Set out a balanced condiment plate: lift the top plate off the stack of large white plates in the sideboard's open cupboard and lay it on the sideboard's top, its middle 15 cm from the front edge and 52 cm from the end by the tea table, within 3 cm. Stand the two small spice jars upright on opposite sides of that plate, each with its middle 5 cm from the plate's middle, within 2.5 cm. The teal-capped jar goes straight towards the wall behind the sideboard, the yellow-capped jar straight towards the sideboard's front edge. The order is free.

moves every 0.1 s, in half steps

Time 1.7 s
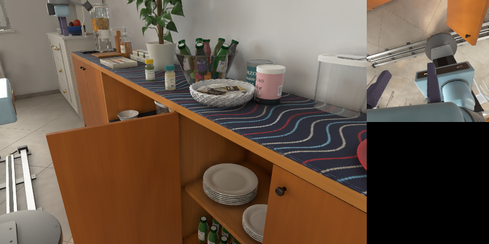C523 R395517490501600500550499413072e395428418

hold
B500497500
B500489500
B500477500
B500466500
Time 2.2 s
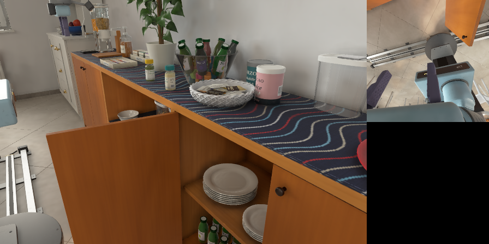C523 R399517485501600499550499413072e397428414

B499456500
B499448500
B500442500
B500440500
B499438500
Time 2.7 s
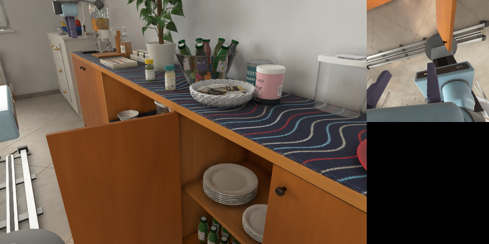C523 R415517459501600499550499413072e413428390

B499437500
B500440500
B500445500
B499452499
B499460499
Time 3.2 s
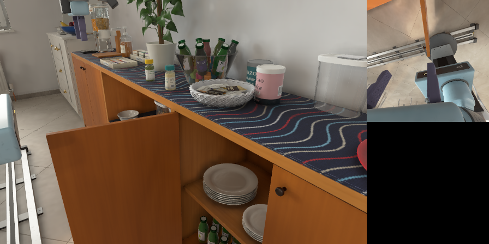C523 R432517433501600500550499413072e430428363

B500469500
B500479501
B500491500
hold
hold
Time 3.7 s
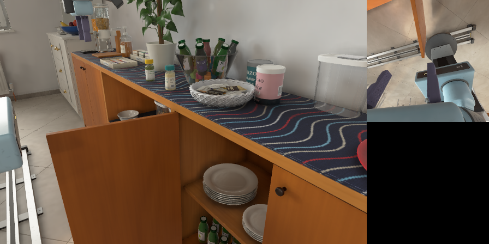C523 R436517428501600500550499413072e436428355

hold
hold
hold
R500502500
R500512500e500512500
R500528500e500528500
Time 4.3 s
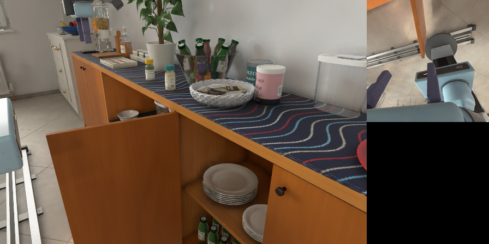C523 R436519428501600500550499413072e436429356

R500542500e502540500
R500550500e505544503
R500550500e504544503
R500542500e500540500
R500536500e498538500
